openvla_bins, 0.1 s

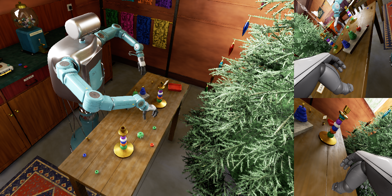R 17 131 1305, -7 76 65, 88 -26 40, 55, tips 15 12 125, 23 81 125, 6 82 126. L -53 -240 1695, -6 76 64, -44 -60 67, 50, tips 15 -14 125, 24 -79 125, 6 -79 125. Base. Camera 1010, 6 -76 -64

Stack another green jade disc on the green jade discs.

136 138 124 128 138 137 145 128 128 128 128 128 128 128 128 128 128 128 128 128 128 128 133 128 128 128 128 128 128 128 128 128 128 128 128
